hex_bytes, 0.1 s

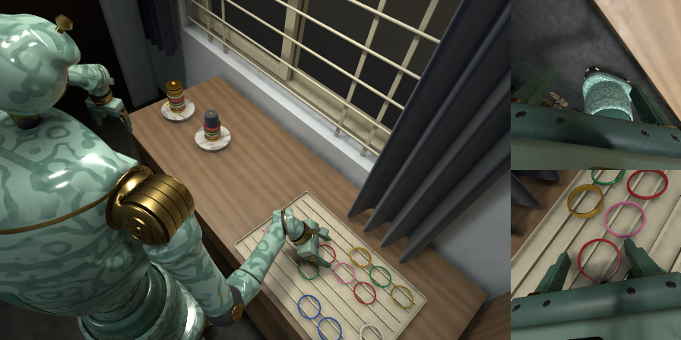R 274 944 427, 73 68 -10, -14 0 -99, 81. L -471 814 833, 0 100 1, 97 0 -26, 110. Base. Camera 980, 4 78 62, 100 -5 0

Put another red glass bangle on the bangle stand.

7ED7FE819800800800431800800800800800800000800800800
